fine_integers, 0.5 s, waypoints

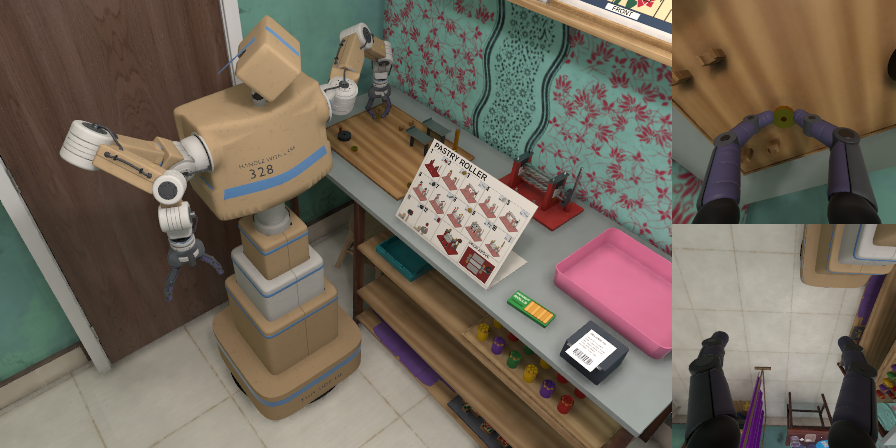R 273 -383 229, 0 0 -100, 0 100 0, 126, tips 0 -74 146, 0 74 147. L -241 674 52, 0 0 -100, -38 -92 0, 19, tips 0 18 145, 0 -18 146. Base. Camera 1259 -640 1345, -58 42 -69, 60 80 -2
27251,-38269,22918,-4,-31409,12,12610,0,-7440,14612,0,7365,14673,-24120,67373,5168,-30782,6125,59,1948,0,1814,14509,0,-1794,14583,0,0,0

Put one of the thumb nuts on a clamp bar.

27255,-38305,22902,-4,-31389,6,12610,0,-7436,14613,0,7360,14675,-16447,70343,12044,-28936,12170,33,504,0,671,14051,0,-19,13896,-12,-3,0
